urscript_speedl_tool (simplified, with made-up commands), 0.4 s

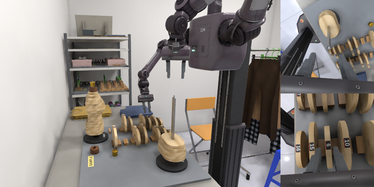R 51 443 1321, 12 87 -47, -97 0 -24, 25. L 153 112 818, 7 97 23, -96 0 28, 49. Base. Camera 580, 0 23 97, 100 0 0

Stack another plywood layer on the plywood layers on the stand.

right: speedl(in_tool([-0.003, 0.001, 0.006, 0.00, 0.00, 0.00]), a=5)
right: rq_move(198)
left: speedl(in_tool([0.000, 0.000, 0.000, 0.00, 0.00, 0.00]), a=5)
left: rq_move(141)
set_base([0.000, 0.000, 0.000])
